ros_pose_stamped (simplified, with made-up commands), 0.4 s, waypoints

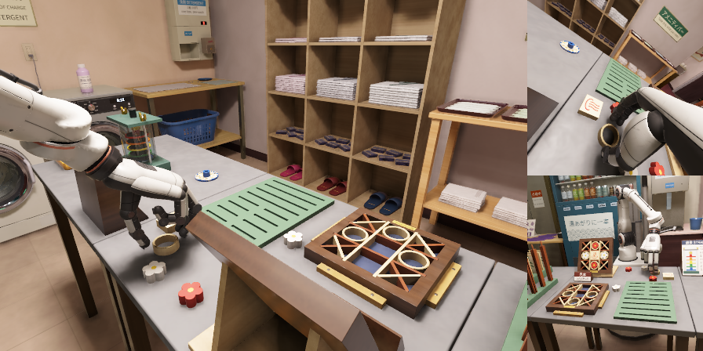R 476 230 40, 0 0 -100, 98 -19 0, 58, tips 21 27 177, 34 106 178, 9 107 178, -14 57 93, -30 55 85. Base. Camera 237 -324 416, 64 65 -40, 71 -71 -2
pose: {position: {x: 0.4763, y: 0.2298, z: 0.0395}, orientation: {x: 0.772, y: 0.636, z: 0.000, w: 0.002}}
gripper: {position: 0.0585}
thumb: {thumb_x: 0.0211, thumb_y: 0.0266, thumb_z: 0.1766}
index: {index_x: 0.0336, index_y: 0.1062, index_z: 0.1780}
middle: {middle_x: 0.0094, middle_y: 0.1066, middle_z: 0.1779}
ring: {ring_x: -0.0140, ring_y: 0.0571, ring_z: 0.0934}
little: {little_x: -0.0304, little_y: 0.0552, little_z: 0.0846}
base: {forward: 0.0000, left: 0.0000, turn_left: 0.000}

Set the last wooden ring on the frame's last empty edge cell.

pose: {position: {x: 0.4760, y: 0.2296, z: 0.0276}, orientation: {x: 0.772, y: 0.636, z: 0.000, w: 0.002}}
gripper: {position: 0.0448}
thumb: {thumb_x: 0.0212, thumb_y: 0.0341, thumb_z: 0.1766}
index: {index_x: 0.0336, index_y: 0.0984, index_z: 0.1780}
middle: {middle_x: 0.0094, middle_y: 0.0989, middle_z: 0.1779}
ring: {ring_x: -0.0142, ring_y: 0.0571, ring_z: 0.0934}
little: {little_x: -0.0299, little_y: 0.0553, little_z: 0.0852}
base: {forward: 0.0001, left: -0.0001, turn_left: 0.000}
